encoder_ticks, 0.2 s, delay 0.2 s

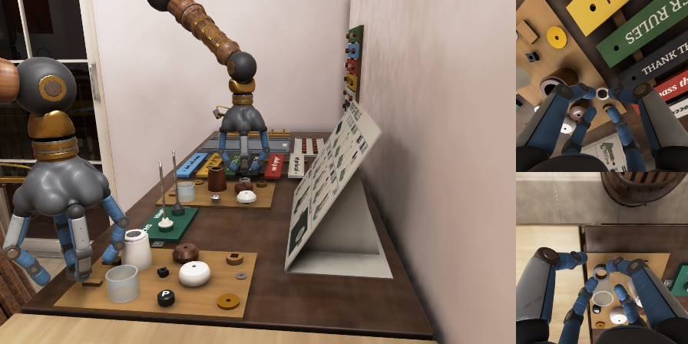R joints 74 53 -120 108 44 -79 3, 501 -280 62, 1 0 -100, 70 71 1, 80, tips 0 -50 179, 25 0 181, 0 50 179, -25 0 181. L joints 44 70 -118 78 74 -59 -37, 691 289 65, 0 0 -100, -18 98 0, 39, tips 0 29 179, 29 0 179, 0 -29 179, -29 0 179. Torso joints 562. Base. Camera 863 -802 390, -11 95 -30, 99 11 -1
2891,2650,685,3279,2552,1154,2088,80,0,-50,179,25,0,181,0,50,179,-25,0,181,2546,2846,703,2931,2890,1374,1632,39,0,29,179,29,0,179,0,-29,179,-29,0,179,562,0,0,2048

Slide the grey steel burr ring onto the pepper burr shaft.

2856,2683,762,3385,2607,1046,2149,80,0,-49,179,19,1,178,0,49,179,-20,1,179,2546,2845,702,2930,2890,1374,1631,39,0,29,179,29,0,179,0,-29,179,-29,0,179,563,0,0,2048
